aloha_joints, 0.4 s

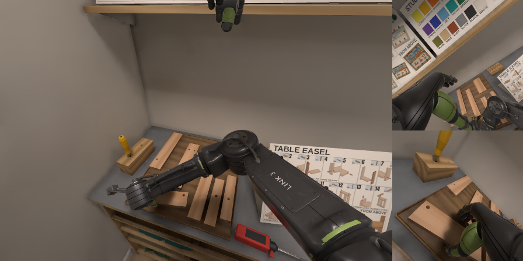R joints 81 -2 -113 85 45 -85 119, 480 52 43, 4 -3 -100, 95 -32 5, 71, tips 15 4 124, 21 89 126, 4 89 125, -12 90 121, -27 92 108. L joints 144 -8 -84 50 111 -91 40, 395 -141 622, 0 0 -100, -89 46 0, 96, tips 15 12 123, 21 -106 124, 4 -106 125, -13 -107 122, -28 -104 102. Torso joints 454. Base. Head -13 38. Camera 108 -19 636, 77 -17 -61, -22 -98 0
[2.510, -0.134, -1.459, 0.879, 1.937, -1.587, 0.690, 1.00, 0.015, 0.012, 0.123, 0.021, -0.106, 0.124, 0.004, -0.106, 0.125, -0.013, -0.107, 0.122, -0.028, -0.104, 0.102, 1.409, -0.034, -1.977, 1.492, 0.786, -1.478, 2.076, 0.74, 0.015, 0.004, 0.124, 0.021, 0.089, 0.126, 0.004, 0.089, 0.125, -0.012, 0.090, 0.121, -0.027, 0.092, 0.108, 0.454, 0.000, 0.000, 0.000, -0.222, 0.659]

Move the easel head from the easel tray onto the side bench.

[2.508, -0.132, -1.460, 0.885, 1.936, -1.585, 0.693, 1.00, 0.015, 0.012, 0.123, 0.021, -0.106, 0.124, 0.004, -0.106, 0.125, -0.013, -0.107, 0.122, -0.028, -0.104, 0.102, 1.360, -0.023, -1.944, 1.467, 0.746, -1.472, 2.050, 0.74, 0.015, 0.004, 0.124, 0.021, 0.090, 0.126, 0.004, 0.090, 0.125, -0.012, 0.090, 0.121, -0.028, 0.093, 0.109, 0.455, 0.000, 0.000, 0.000, -0.222, 0.659]
